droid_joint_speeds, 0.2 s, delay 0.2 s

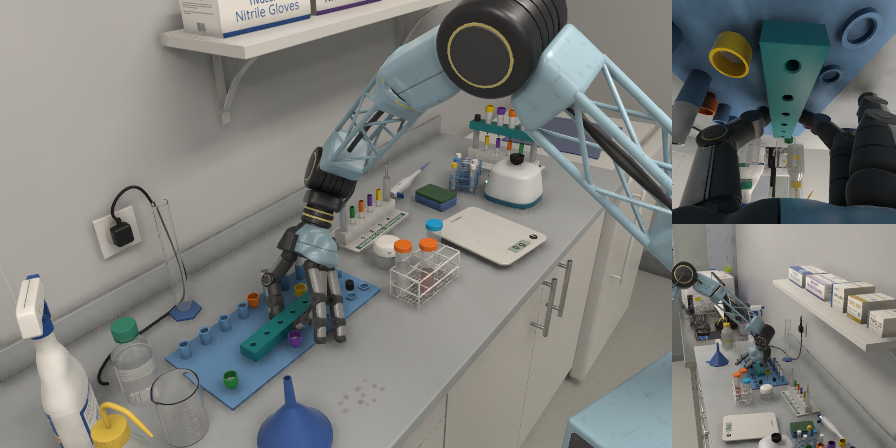R joints -38 43 -25 97 60 64 139, 656 396 938, -22 53 -82, -93 -38 0, 31, tips 0 -27 176, 30 103 173, 0 27 178, -30 99 174. Torso joints 480. Base. Camera -106 710 1592, 76 -43 -50, -52 -85 -5

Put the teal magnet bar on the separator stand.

[0.00, -0.03, -0.01, -0.01, -0.03, 0.03, 0.04, 0.89, 0.000, 0.000, 0.000, 0.000, -0.022, 0.010, 0.000, 0.000, 0.000, 0.000, -0.005, 0.003, 0.000, 0.000, 0.000, 0.00]
